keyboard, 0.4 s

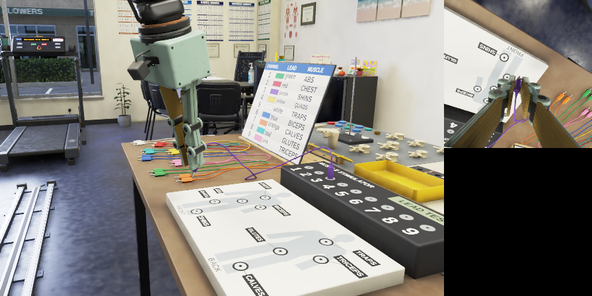R -62 202 718, 14 96 25, -67 -10 74, 12. Base. Camera 1117, 0 25 97, 100 0 0

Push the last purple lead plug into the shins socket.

> a2 f9 s29 i6 q4 l11 x12
